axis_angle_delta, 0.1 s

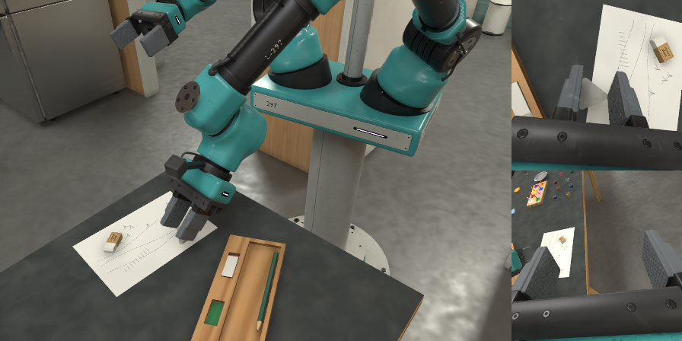R 491 -301 247, 94 -13 -32, -17 -98 -11, 94. L 714 -30 61, 69 -17 -70, -23 -97 1, 31. Camera 1061 321 549, -68 -40 -61, -51 86 0

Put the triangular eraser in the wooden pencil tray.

left position: 0.6 3.7 0.2; rotation: -0.07 0.02 -1.00 9.5; gripper: 2.9
